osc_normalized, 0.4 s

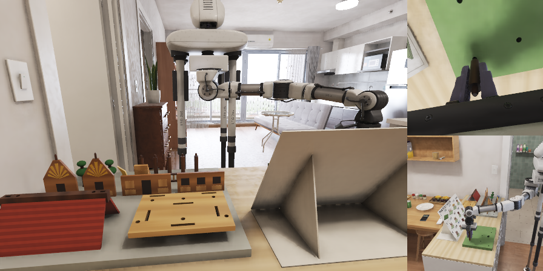R 713 471 75, 0 0 -100, -100 0 0, 15. Base. Camera 1323 -125 344, -97 8 -23, 9 100 -1

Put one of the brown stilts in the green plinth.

[0.005, -0.001, -0.059, -0.002, -0.006, 0.006, 0.99, 0.000, 0.000, 0.000]
